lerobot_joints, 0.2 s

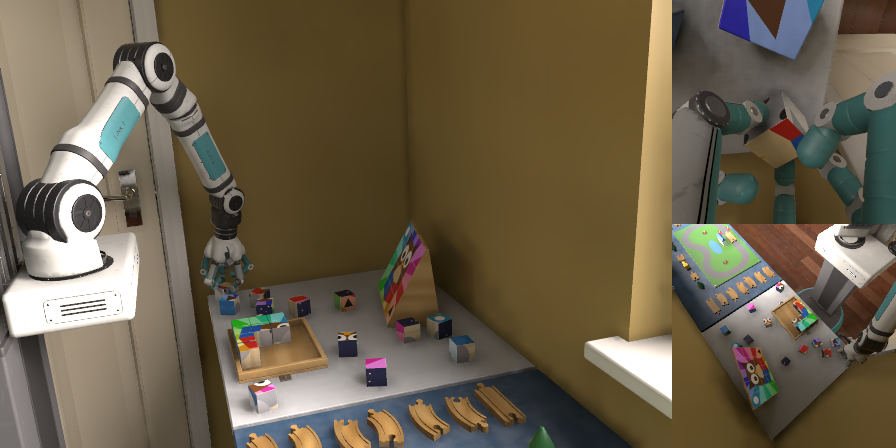R joints -50 42 108 24 29 -97, 353 428 37, -12 16 -98, -57 79 21, 37, tips 0 -32 147, 26 -8 108, 14 19 148, -13 19 147, -25 -8 108. Torso joints 632. Base. Camera 258 -1185 631, 24 93 -27, 96 -26 -6
{"j1.pos": -50.0, "j2.pos": 42.1, "j3.pos": 107.8, "j4.pos": 24.2, "j5.pos": 29.4, "j6.pos": -96.9, "grip.pos": 23, "thumb_x.pos": 0.0, "thumb_y.pos": -32.3, "thumb_z.pos": 147.0, "index_x.pos": 25.9, "index_y.pos": -8.2, "index_z.pos": 108.3, "middle_x.pos": 13.7, "middle_y.pos": 19.4, "middle_z.pos": 147.6, "ring_x.pos": -13.3, "ring_y.pos": 19.4, "ring_z.pos": 147.2, "little_x.pos": -25.4, "little_y.pos": -8.2, "little_z.pos": 108.3, "t1.pos": 631.8, "forward.pos": 0.0, "left.pos": 0.0, "turn_left.pos": 0.0}

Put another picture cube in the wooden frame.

{"j1.pos": -49.9, "j2.pos": 39.3, "j3.pos": 108.8, "j4.pos": 23.0, "j5.pos": 31.1, "j6.pos": -95.5, "grip.pos": 14, "thumb_x.pos": 0.0, "thumb_y.pos": -16.9, "thumb_z.pos": 140.2, "index_x.pos": 26.0, "index_y.pos": -8.2, "index_z.pos": 108.3, "middle_x.pos": 11.8, "middle_y.pos": 8.2, "middle_z.pos": 143.3, "ring_x.pos": -11.3, "ring_y.pos": 7.4, "ring_z.pos": 142.6, "little_x.pos": -25.5, "little_y.pos": -8.2, "little_z.pos": 108.2, "t1.pos": 631.9, "forward.pos": -0.1, "left.pos": -0.2, "turn_left.pos": 0.0}
